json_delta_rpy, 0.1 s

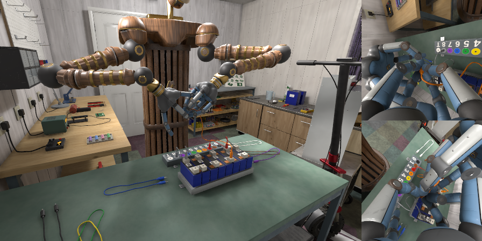R 453 -49 258, 3 71 -71, 100 -3 2, 6, tips 0 -12 162, 115 0 177, -1 13 162, -115 0 177. L 454 -35 281, -3 -71 -70, -69 52 -51, 11, tips 0 14 180, 17 0 180, 1 -16 180, -15 0 180. Base. Camera 1236 -364 529, -89 32 -33, 34 94 1

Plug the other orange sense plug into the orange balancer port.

{"right": {"grip": 0.00}, "left": {"position": {"x": 0.1, "y": 0.2, "z": -0.3}, "grip": 0.00, "index": {"index_x": -1.7, "index_y": -0.2, "index_z": -0.6}, "middle": {"middle_x": -0.9, "middle_y": 1.4, "middle_z": 0.0}, "ring": {"ring_x": -4.2, "ring_y": -0.1, "ring_z": -0.6}}}
